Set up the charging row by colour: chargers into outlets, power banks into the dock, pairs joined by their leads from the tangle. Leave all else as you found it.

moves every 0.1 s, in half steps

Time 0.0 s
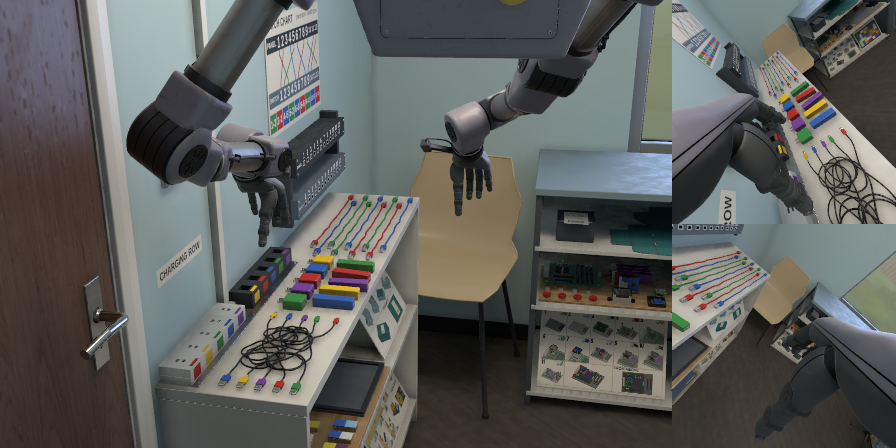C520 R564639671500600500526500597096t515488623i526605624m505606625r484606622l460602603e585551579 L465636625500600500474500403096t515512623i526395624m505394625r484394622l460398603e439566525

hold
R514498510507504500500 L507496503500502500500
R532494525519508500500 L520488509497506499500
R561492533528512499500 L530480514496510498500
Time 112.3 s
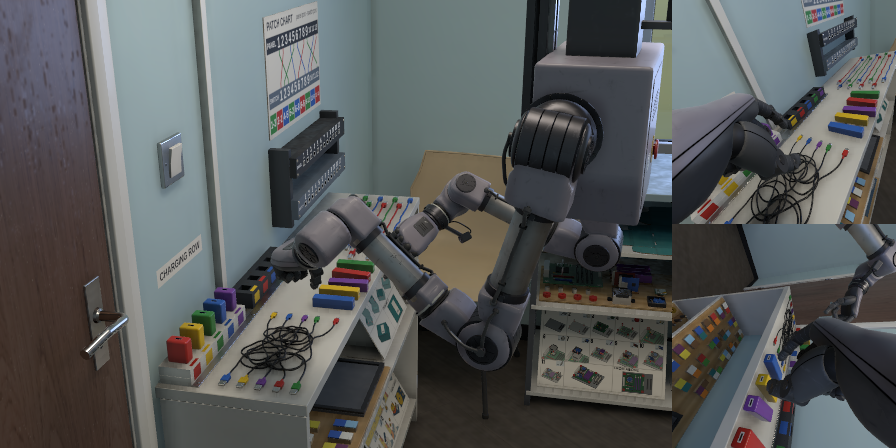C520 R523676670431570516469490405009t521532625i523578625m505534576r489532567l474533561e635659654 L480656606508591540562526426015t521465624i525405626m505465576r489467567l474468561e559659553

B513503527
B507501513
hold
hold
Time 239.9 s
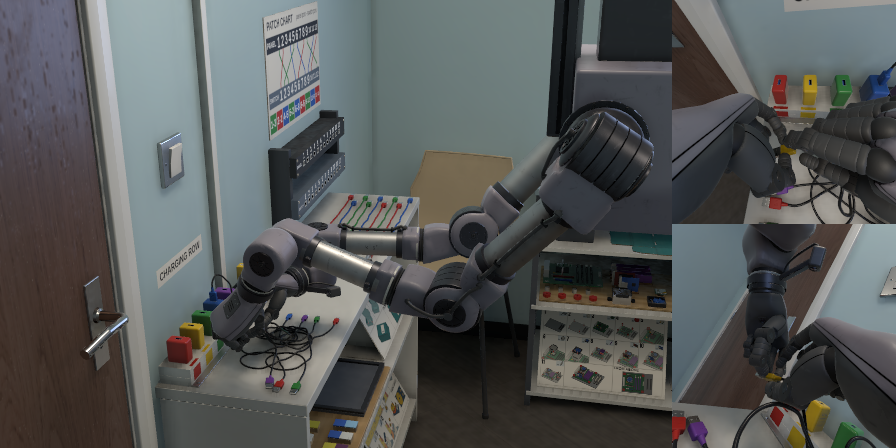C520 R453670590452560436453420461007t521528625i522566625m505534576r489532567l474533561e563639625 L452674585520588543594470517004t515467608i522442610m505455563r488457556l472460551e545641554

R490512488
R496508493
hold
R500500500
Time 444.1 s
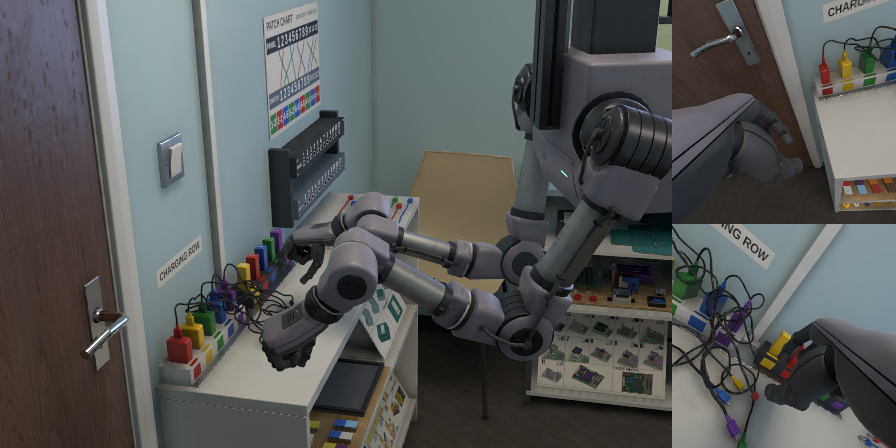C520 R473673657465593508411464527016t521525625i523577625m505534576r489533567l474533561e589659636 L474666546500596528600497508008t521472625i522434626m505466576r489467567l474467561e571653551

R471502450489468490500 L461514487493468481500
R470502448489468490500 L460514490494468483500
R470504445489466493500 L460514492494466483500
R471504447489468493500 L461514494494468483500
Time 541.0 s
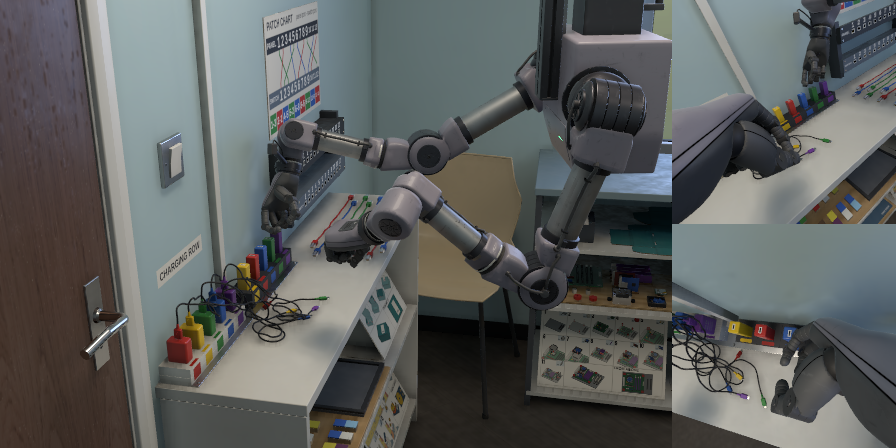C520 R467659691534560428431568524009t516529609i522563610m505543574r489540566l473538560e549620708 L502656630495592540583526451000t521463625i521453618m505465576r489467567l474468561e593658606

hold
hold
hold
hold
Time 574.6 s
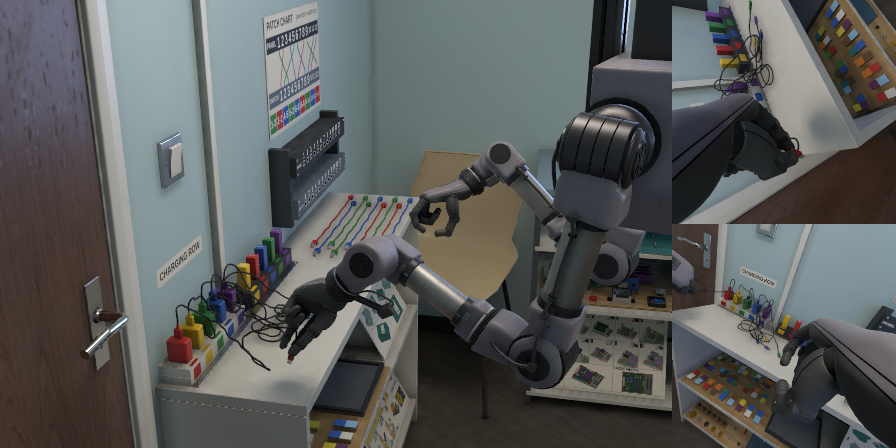C520 R546656667471591471404474511009t516529609i522563610m505543574r489540566l473538560e635659632 L475671571437568462526472407006t520462623i521447625m505434625r489467567l474468561e578660539

R480504506494504501500 L497498518506504499500
R458510512487508501500 L492496540510510496500
R441512518481512503500 L489490561516514495500
R432514519478516502500 L487486574519518493500
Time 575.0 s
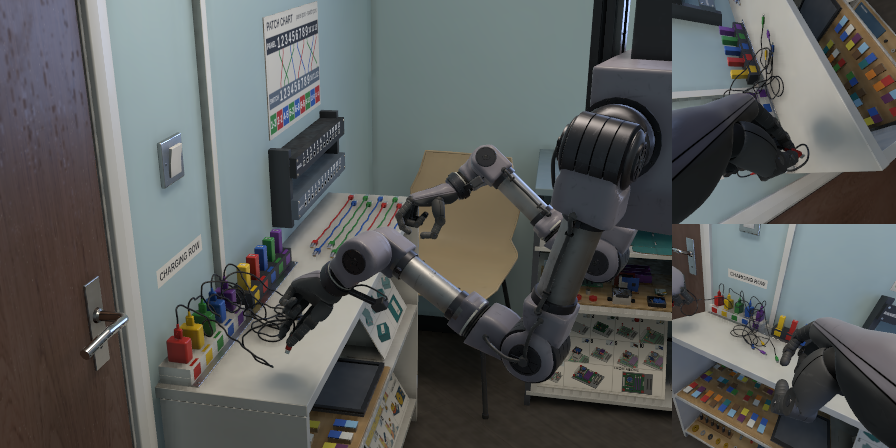C520 R537658669468587463405474520009t516529609i522563610m505543574r489540566l473538560e630658634 L474670581436572473518480404006t520462623i521447625m505434625r489467567l474468561e575659543

R429516519478516502500 L491484579522520493500
R425518519475516502500 L489482585522522493500
R426516518475518502500 L490482586522524493500
R428516517475518502500 L492484588520526494500
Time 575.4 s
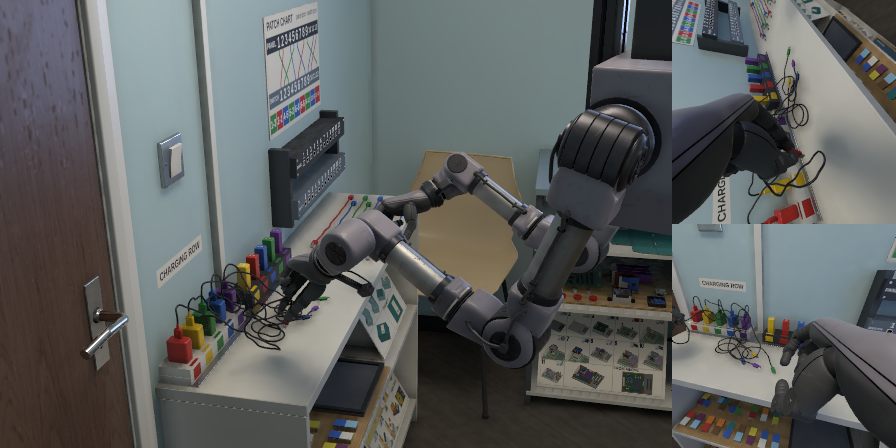C520 R523661672464581453408478534009t516529609i522563610m505543574r489540566l473538560e621654637 L472667597437577492503492400006t520462623i521447625m505434625r489467567l474468561e569656550

R428516512476518503500 L493488587520526494500
R428516512475518502500 L494490589520526494500
R429514511475518502500 L493492590520526494500
R428514510475518502500 L493494590520528494500
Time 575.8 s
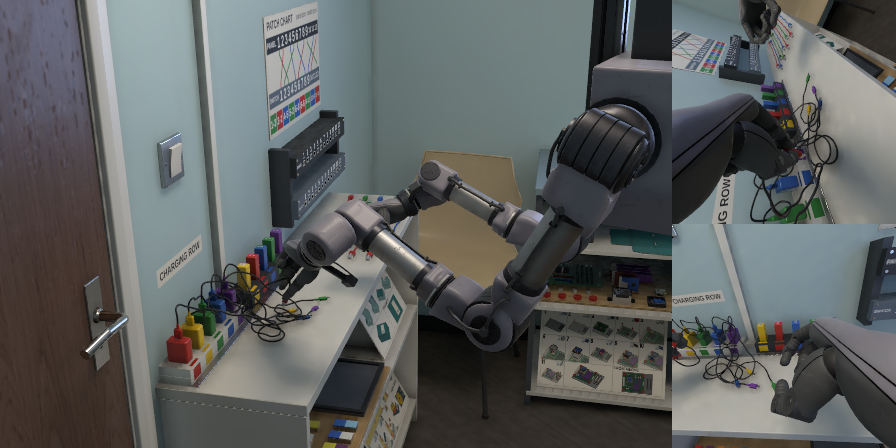C520 R507664674457570444413485548009t516529609i522563610m505543574r489540566l473538560e611649640 L470665617441579514485507401006t520462623i521447625m505434625r489467567l474468561e562652556

R430516506477518500500 L496498588520528494500
R433516502476518499500 L498500587521526496500
R434516501476518499500 L496502588523526495500
R433516499476518499500 L495506590525526494500
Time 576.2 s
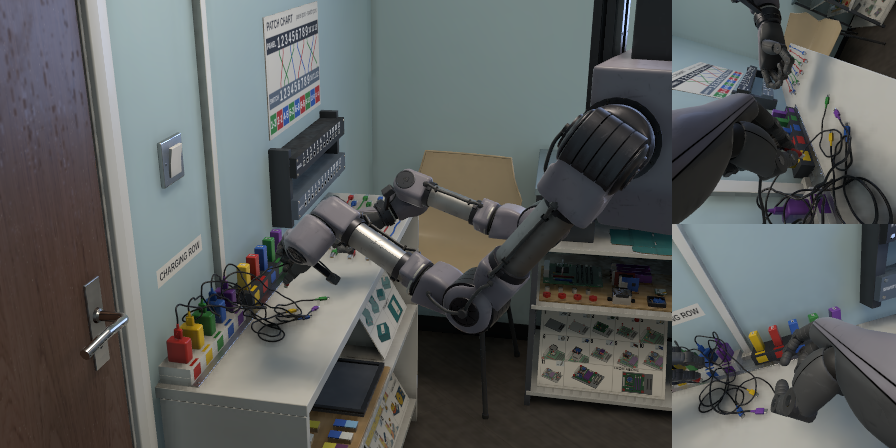C520 R491668675449558437421497561009t516529609i522563610m505543574r489540566l473538560e602643642 L470665639450577540464524410006t520462623i521447625m505434625r489467567l474468561e554646562

R436516496477518498500 L494506589526522493500
R441518490480516498500 L495506586528518492500
R453520482486512500500 L495504579527514490500
R466520479492508498500 L494500565525510491500
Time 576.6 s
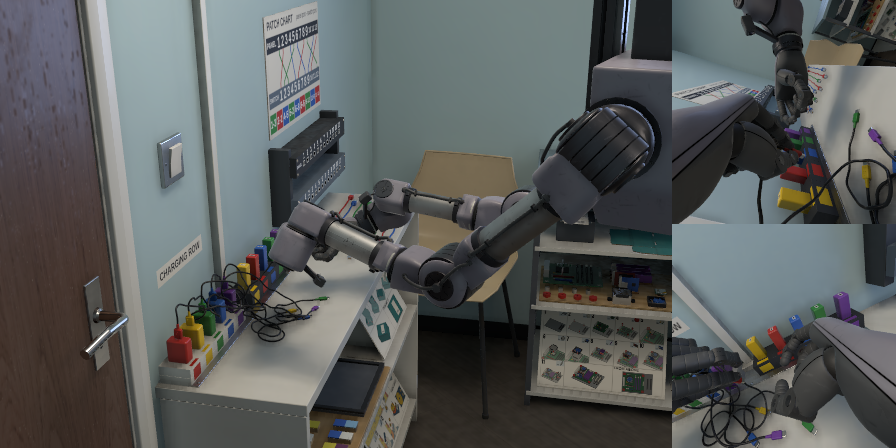C520 R479671672443550435427507568009t516529609i522563610m505543574r489540566l473538560e594635643 L469665658460570559456542421006t520462623i521447625m505434625r489467567l474468561e545637568

R480512484 L496498538517506494500
hold
hold
L503502501
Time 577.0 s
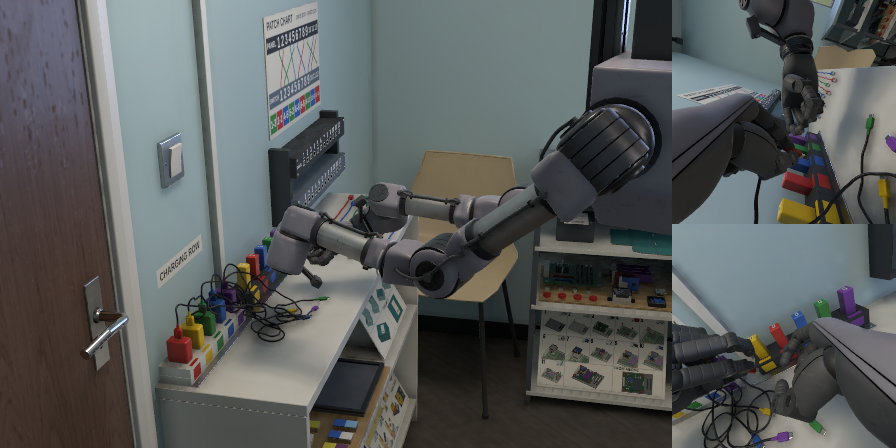C520 R478672670443550435428507569009t516529609i522563610m505543574r489540566l473538560e592633642 L469665661463567564456547424006t520462623i521447625m505434625r489467567l474468561e541633569

hold
hold
R498500501
hold
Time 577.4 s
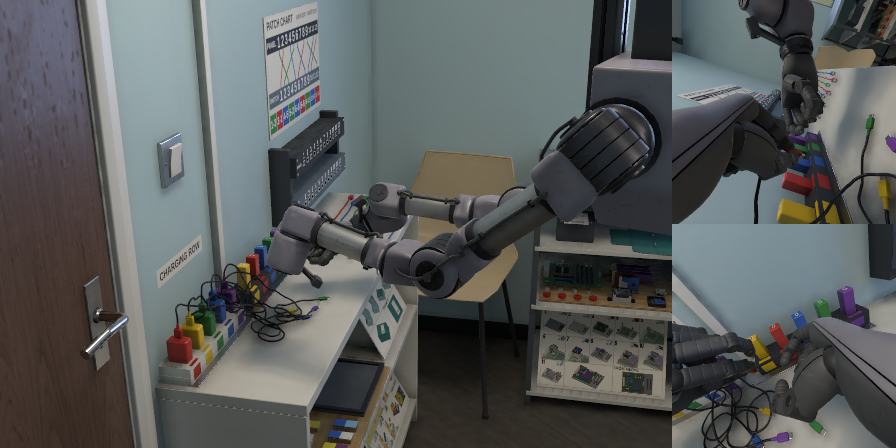C520 R478672670443550435428507569009t516529609i522563610m505543574r489540566l473538560e591633642 L469665661463567564456547424006t520462623i521447625m505434625r489467567l474468561e541633569

hold
hold
R481500493
R462498484
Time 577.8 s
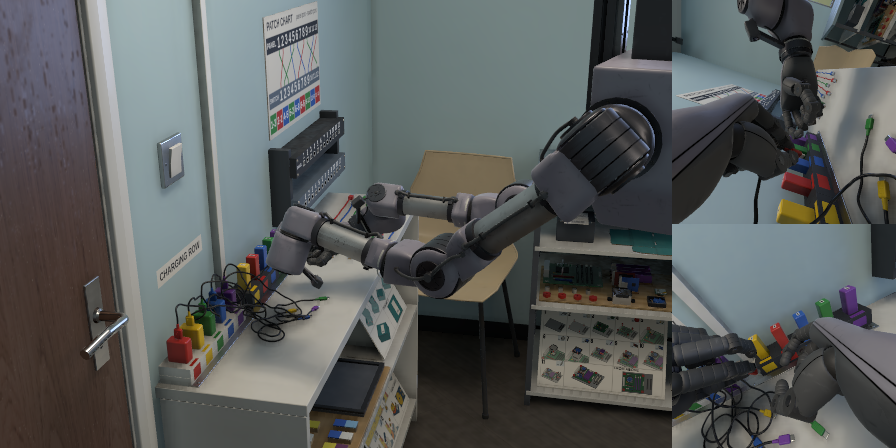C520 R475672669443550435428508569009t516529609i522563610m505543574r489540566l473538560e590632643 L469665661463567564456547424006t520462623i521447625m505434625r489467567l474468561e541633569

R456494478
R465494475
R479498471
R488500470500500500500
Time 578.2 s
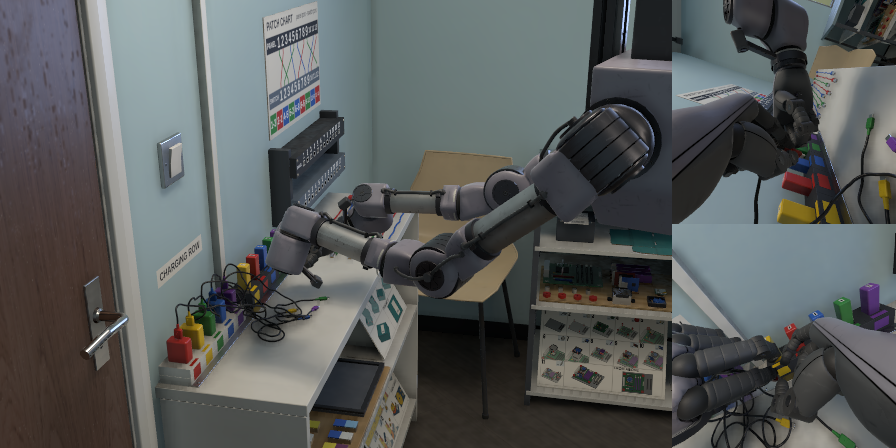C520 R469671665443550435428507569009t516529609i522563610m505543574r489540566l473538560e584624643 L469665661463567564456547424006t520462623i521447625m505434625r489467567l474468561e541633569

R493502474
R497500481
R504504491
R507506496
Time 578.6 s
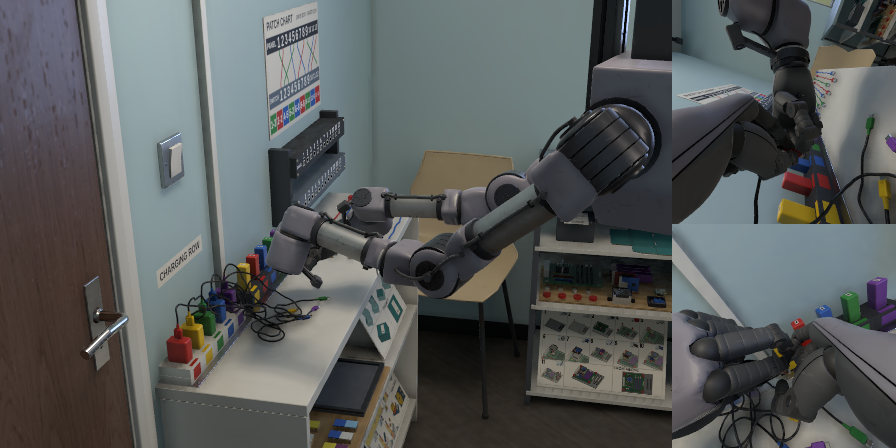C520 R469672660443550435428507569009t516529609i522563610m505543574r489540566l473538560e584625640 L469665661463567564456547424006t520462623i521447625m505434625r489467567l474468561e541633569

R510508496
R510508496
R506506499i500500499
Ri500499499
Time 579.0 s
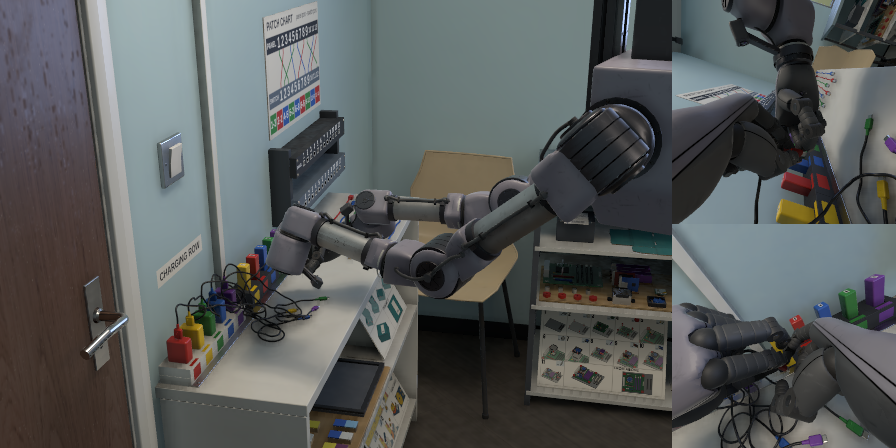C520 R470673660443550435428507569010t516529609i522565610m505543574r489540566l473538560e586628639 L469665661463568564456547424006t520462623i521446625m505434625r489467567l474468561e541633569

R496500505
R493496511i500498499
R498494523
R509496532
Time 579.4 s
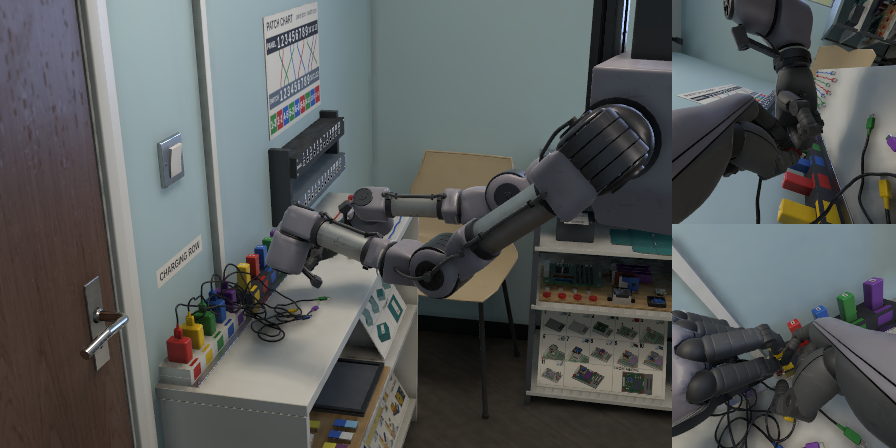C520 R469672663443550435428507569009t516529609i522563609m505543574r489540566l473538560e584625641 L469665661463567564456547424006t520461623i521446625m505434625r489467567l474468561e541633569

R525500543
R536500546
R526500531i500500501
hold
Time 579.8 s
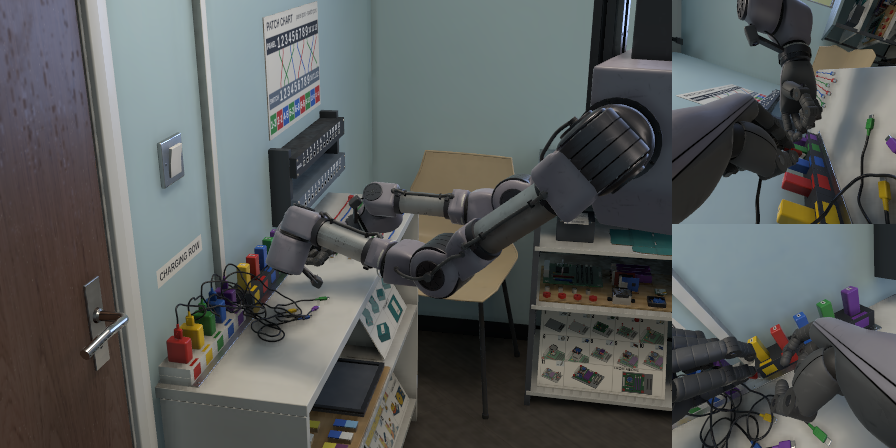C520 R475672671443550435428508569009t516529609i522563610m505543574r489540566l473538560e589629644 L469665661463567564456547424006t520461623i521446625m505434625r489467567l474468561e541633569

hold
hold
hold
R492500491
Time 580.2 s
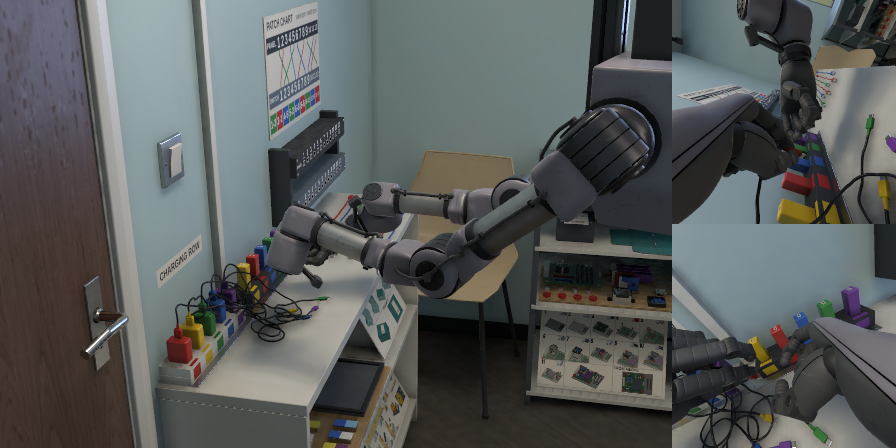C520 R475672671443550435428507569009t516530609i522563610m505543574r489540566l473538560e589629645 L469665661463567564456547424006t520461623i521446625m505434625r489467567l474468561e541633569

R481498481
R475496475
R474496474
R479498473
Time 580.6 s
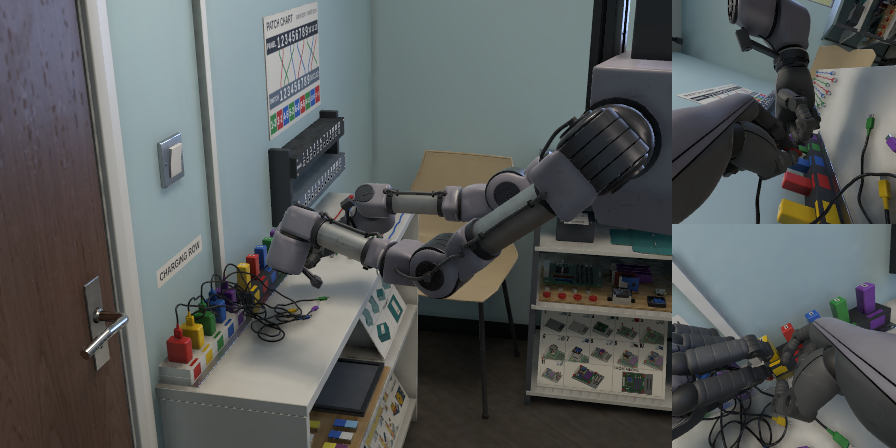C520 R470672665443550435428508569009t516529609i522563610m505543574r489540566l473538560e585625643 L469665661463567564456547424006t520461623i521446625m505434625r489467567l474468561e541633569

R486498474
R494500475
R498500478
R503504489
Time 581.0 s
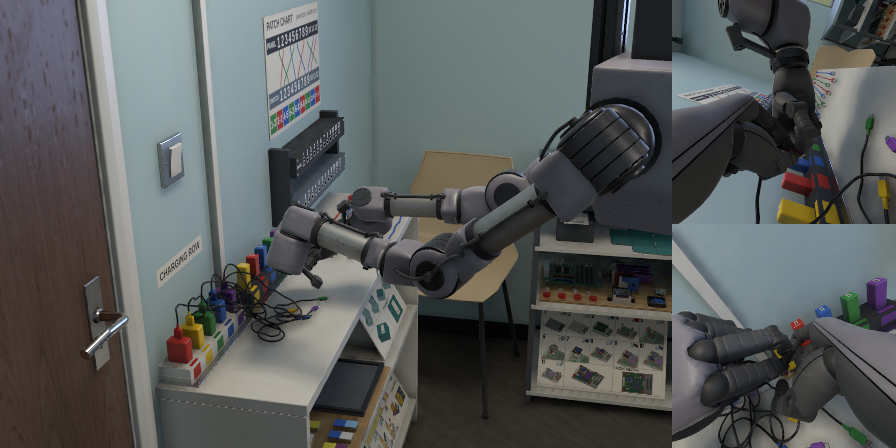C520 R468672661443550435428507569009t516529609i522563610m505543574r489540566l473538560e584625640 L469665661463567564456547424006t520461623i521446625m505434625r489467567l474468561e541633569

R507506496
R511508498
R511508495
R507504496i500500499
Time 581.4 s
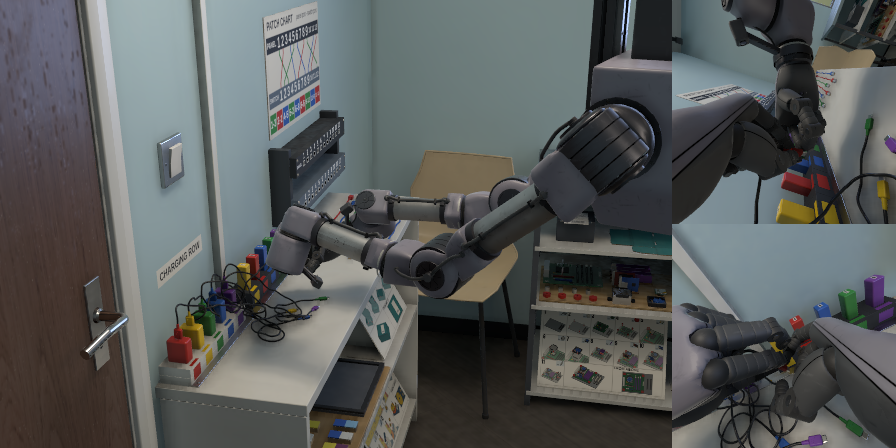C520 R470673660443550435428507569010t516529609i522565611m505543574r489540566l473538560e586628639 L469665661463568564456547424006t521461623i521446625m505434625r489467567l474468561e541633569

R503504498i500499499
hold
Ri500497499
hold
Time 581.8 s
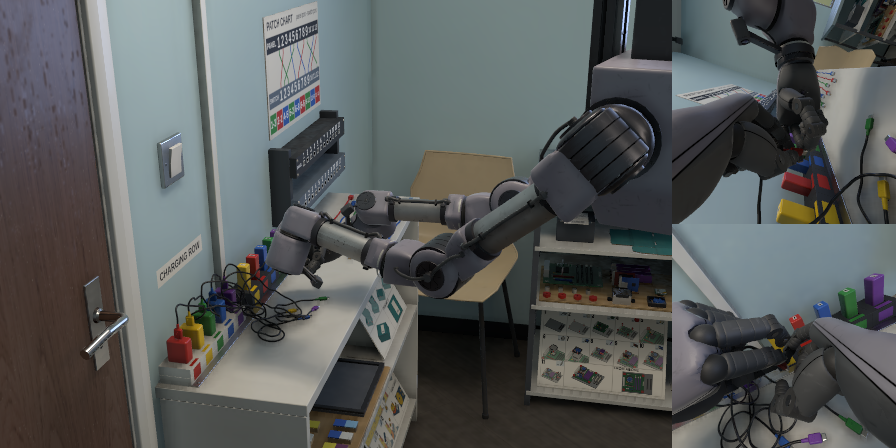C520 R470673660443550435428507569010t516529609i523565610m505543574r489540566l473538560e586628638 L469665661463568564456547424006t521461623i521446625m505434625r489467567l474468561e541633569

hold
R504500500
R506502499i500497499
R505502497i500496498
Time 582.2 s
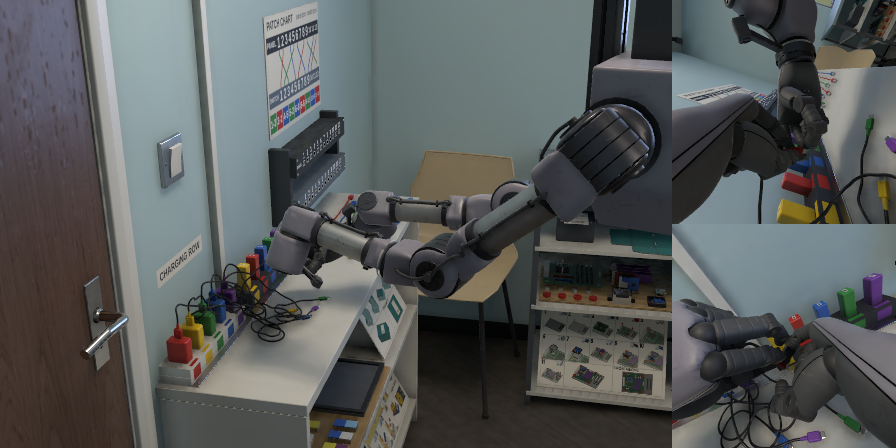C520 R471673660443550435428507569010t516529609i523565610m505543574r489540566l473538560e587629638 L469665661463568564456547424006t521461623i521446625m505434625r489467567l474468561e541633569

hold
R495498503 Lt504475488i500506496
R490498506 Lt503476488
R490496511i500497499 Lt502479490i499509496
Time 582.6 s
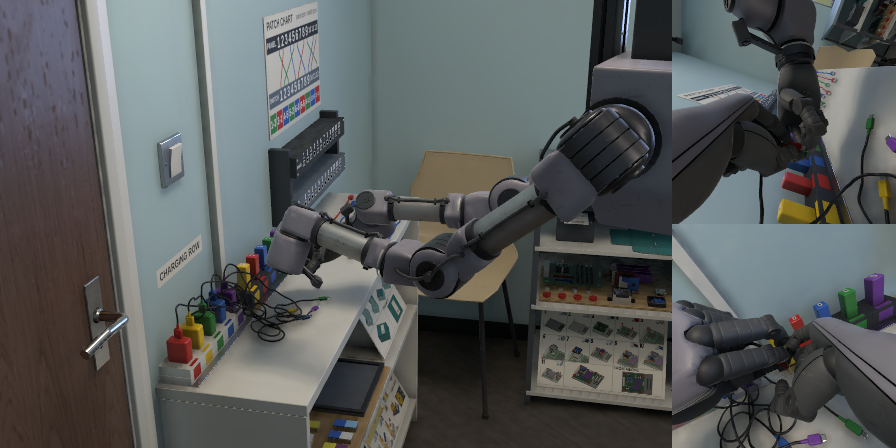C520 R470673660443550435428508569008t516529609i522562608m505543574r489540566l473538560e586628639 L469665661463567564456547424001t523453620i522438626m505434625r489467567l474468561e541633569

R493496516i500499500 Lt500486493i499515494
R502496522i500502501 Lt500489495i499515494
R510498531 Lt500490495i499513494
R526498541i500502501
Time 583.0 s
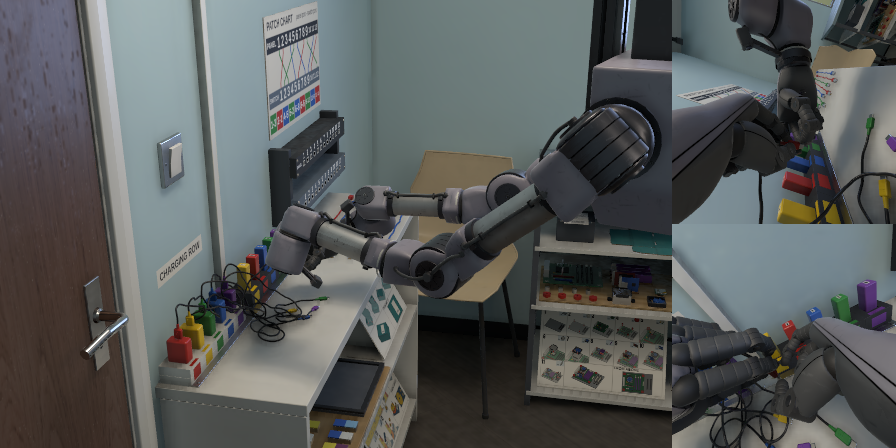C520 R471673666443550435428508569009t516530609i522563609m505543574r489540566l473538560e585626642 L469665661463567564456547424001t522451620i522437626m505434625r489467567l474468561e541633569

R534498543
R527502528
R510500508
hold
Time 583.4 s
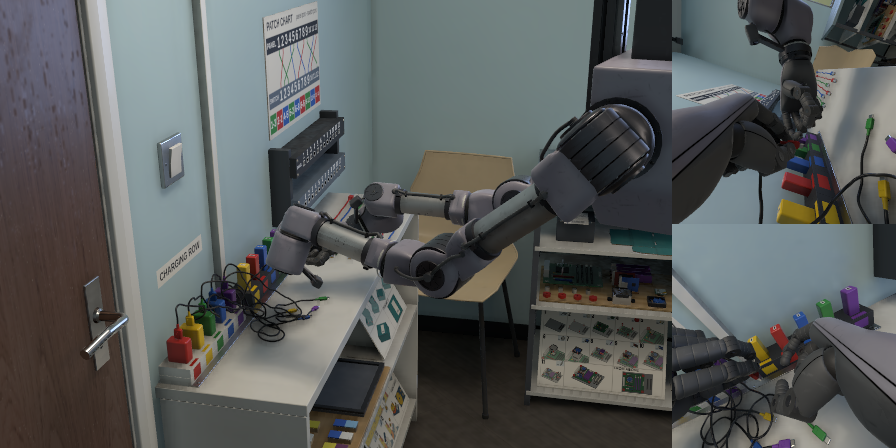C520 R475672670443550435428507569009t516529609i522564610m505543574r489540566l473538560e589630644 L469665661463567564456547424001t522451620i522437626m505434625r489467567l474468561e541633569

hold
hold
R508486495491496494500 L506494494502508492500
R513472487480490487500 L511488488505516485500
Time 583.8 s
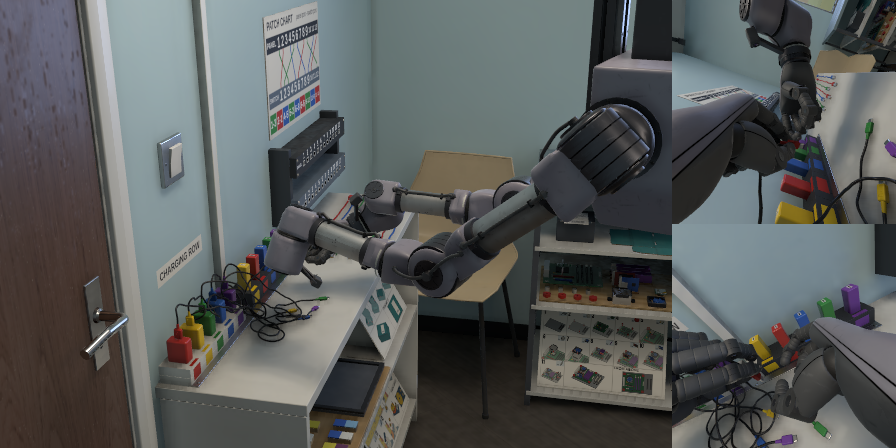C520 R476670669446549432427513567009t516529609i522564610m505543574r489540566l473538560e589630644 L470665660468568566455550426001t522451620i522437626m505434625r489467567l474468561e540633569

R514466484474488485500 L511484484505520482500
R515466486473488484500 L512486485504520481500
R516468485473486484500 L513486487506520480500
R515470486477488486500 L513488487504518481500
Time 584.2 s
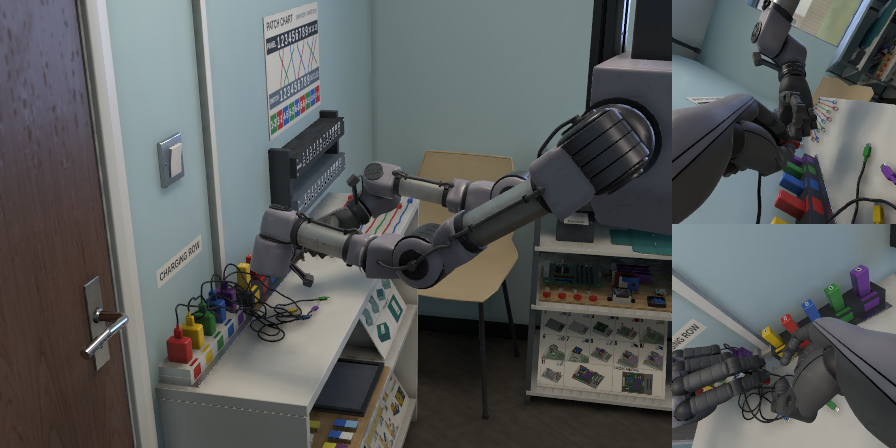C520 R480663666458540419424533556009t516529609i522564610m505543574r489540566l473538560e589628647 L474662658487568572452559435001t522451620i522437626m505434625r489467567l474468561e534628567

R508482490485492491500 L507490493503512489500
L502496496
hold
hold
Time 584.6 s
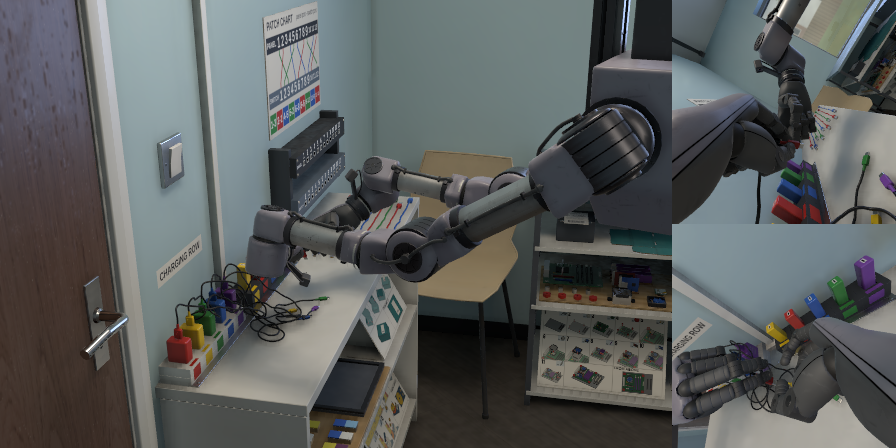C520 R481662665461537416424538552009t516529609i522564610m505543574r489540566l473538560e588627648 L474661657492568573452561437001t522451620i522437626m505434625r489467567l474468561e531625567

hold
hold
R494504487498498497500
R488508474496498493500
R485510469497498495500 L500500500
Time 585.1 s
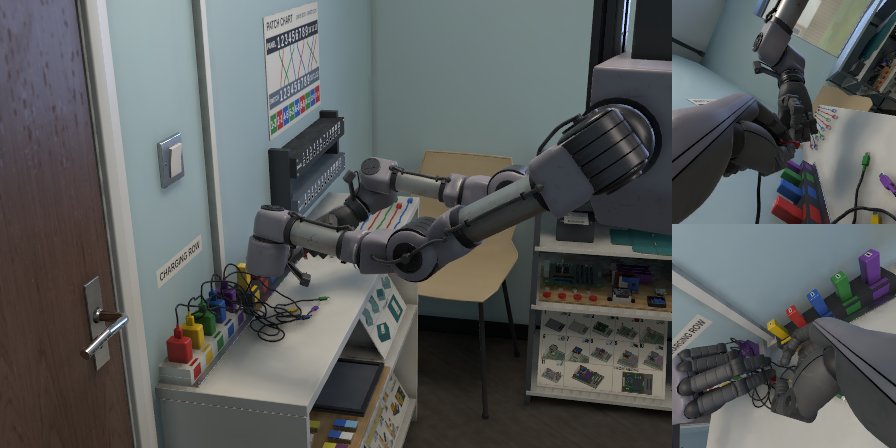C520 R480662662463537415424541551009t516529609i522564610m505543574r489540566l473538560e586625648 L474661657492568573452561437001t522451620i522437626m505434625r489467567l474468561e531625567

R487512472
R492510479
R493508485
R496504493
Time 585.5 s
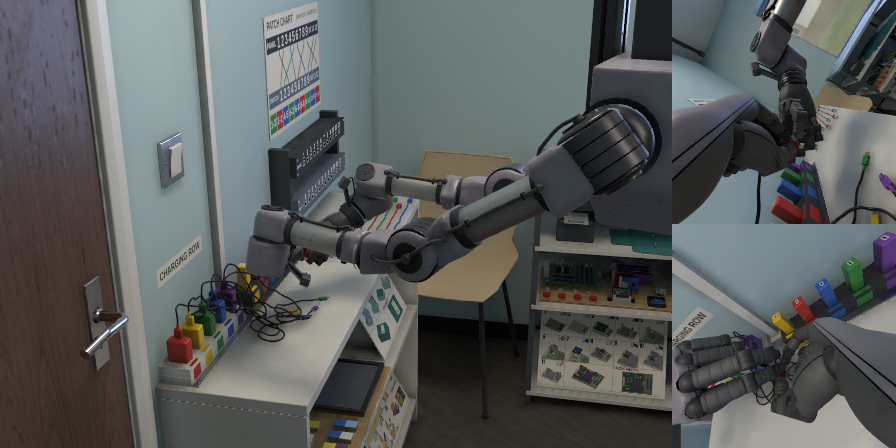C520 R478664658463537415424541550009t516529609i522564610m505543574r489540566l473538560e585624646 L474661657492568573452561437001t522451620i522437626m505434625r489467567l474468561e531625567

R498500497
hold
hold
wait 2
Rt500504500i500497500
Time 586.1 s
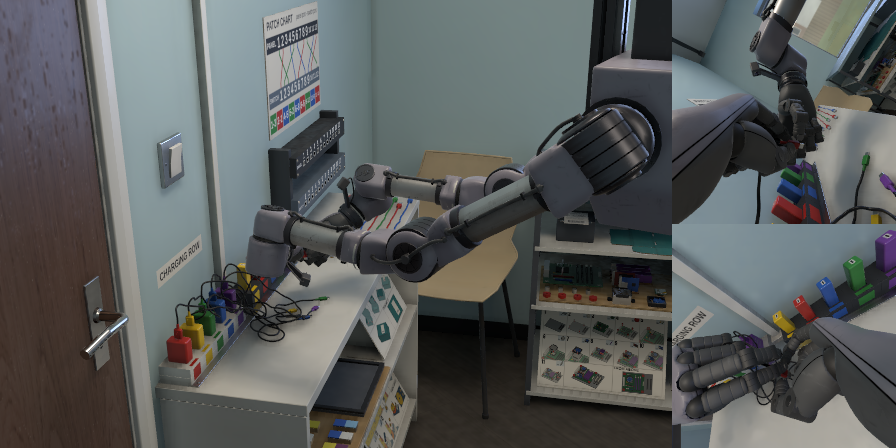C520 R478665657463537415424541550009t516530609i522563610m505543574r489540566l473538560e585624646 L474661657492568573452561437001t522451620i522437626m505434625r489467567l474468561e531625567

Rt500505500i500495500
Rt500505500
Ri500495500
Rt500502500i500495500
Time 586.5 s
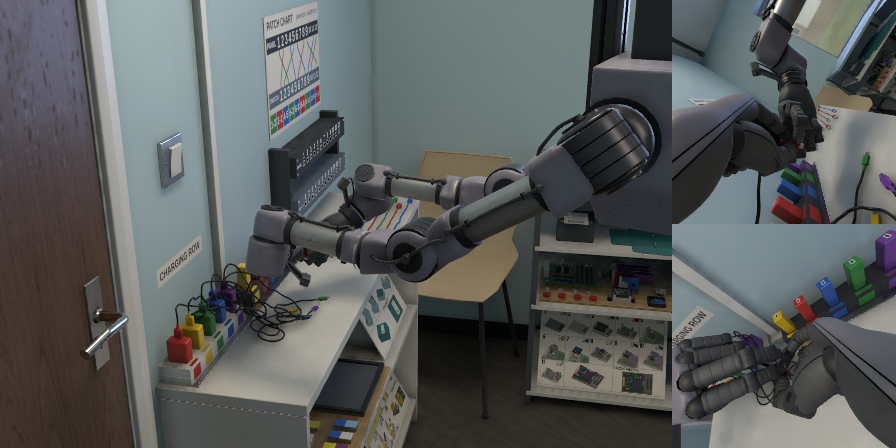C520 R478665657463537415424541550002t516534609i522559610m505543574r489540566l473538560e585624645 L474661657492568573452561437001t522451620i522437626m505434625r489467567l474468561e531625567

Rt500499500i500495500
Rt500500499i500498499
Rt501503498i500497497m500500498r500500498l500500498
Rt501504497i500496496m500500497r500500497
